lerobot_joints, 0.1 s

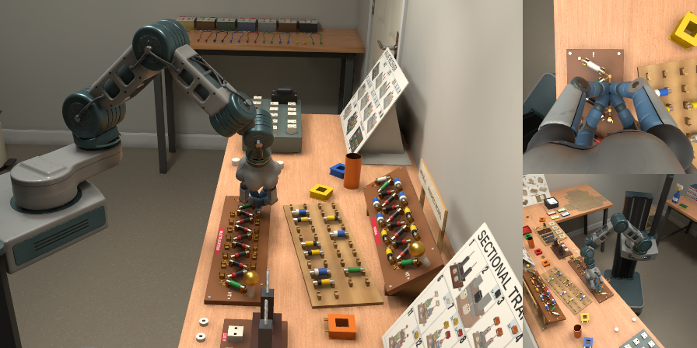R joints -5 78 40 98 -37 46 50, 477 -289 59, 36 27 -89, -8 -94 -32, 5, tips 0 -12 156, 11 0 157, 0 12 157, -11 0 157. Torso joints 581. Base. Camera -587 -1161 794, 70 57 -44, 64 -77 1
{"j1.pos": -4.7, "j2.pos": 78.0, "j3.pos": 39.9, "j4.pos": 98.3, "j5.pos": -36.8, "j6.pos": 45.5, "j7.pos": 50.4, "grip.pos": 3, "thumb_x.pos": 0.0, "thumb_y.pos": -12.3, "thumb_z.pos": 156.2, "index_x.pos": 11.4, "index_y.pos": 0.0, "index_z.pos": 156.6, "middle_x.pos": 0.0, "middle_y.pos": 11.8, "middle_z.pos": 156.6, "ring_x.pos": -11.3, "ring_y.pos": 0.0, "ring_z.pos": 156.9, "t1.pos": 581.2, "forward.pos": 0.0, "left.pos": 0.0, "turn_left.pos": 0.0}

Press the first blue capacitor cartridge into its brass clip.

{"j1.pos": -4.7, "j2.pos": 78.0, "j3.pos": 40.1, "j4.pos": 98.3, "j5.pos": -36.7, "j6.pos": 45.3, "j7.pos": 50.2, "grip.pos": 0, "thumb_x.pos": 0.0, "thumb_y.pos": -10.8, "thumb_z.pos": 155.7, "index_x.pos": 8.4, "index_y.pos": 0.0, "index_z.pos": 155.3, "middle_x.pos": 0.0, "middle_y.pos": 8.8, "middle_z.pos": 155.2, "ring_x.pos": -7.8, "ring_y.pos": 0.0, "ring_z.pos": 155.0, "t1.pos": 581.2, "forward.pos": 0.0, "left.pos": 0.0, "turn_left.pos": 0.0}
